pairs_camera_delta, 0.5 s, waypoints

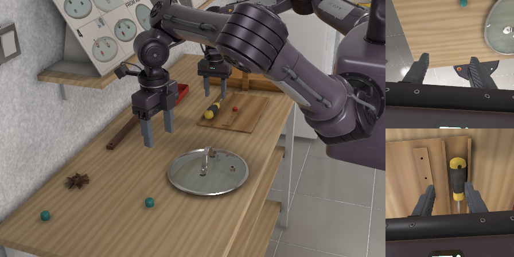R 80 -123 1693, 4 87 49, -94 -13 32, 48. L -78 14 1112, 5 87 49, 56 -43 71, 66. Base. Camera 830, -4 -87 -49

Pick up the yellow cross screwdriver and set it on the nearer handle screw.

R: position x=+3 y=-28 z=+51 rotation rx=+0.7 ry=+0.4 rz=+0.2 | L: position x=+0 y=+0 z=+0 | base forward=+0 left=+0 turn_left=+0.0
